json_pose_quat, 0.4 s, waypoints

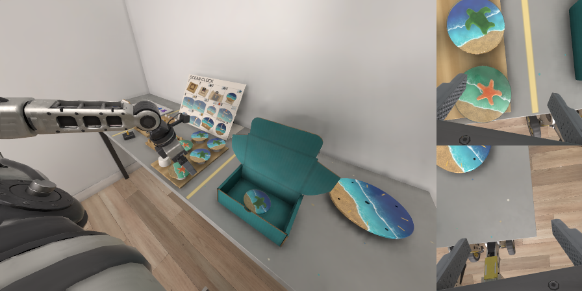R 343 -300 267, 17 0 -98, 0 -100 0, 104. L 368 355 99, 34 -15 -93, -40 -92 0, 104. Base. Camera 113 48 450, 67 44 -59, 55 -83 0
{"right": {"position": [0.343, -0.300, 0.267], "rotation": [0.002, -0.996, 0.001, -0.087], "gripper": 0.104}, "left": {"position": [0.368, 0.355, 0.099], "rotation": [0.039, 0.962, -0.198, 0.182], "gripper": 0.104}, "base": [0.000, 0.000, 0.000]}

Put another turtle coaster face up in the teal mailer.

{"left": {"position": [0.363, 0.369, 0.098], "rotation": [0.042, 0.959, -0.213, 0.181]}}
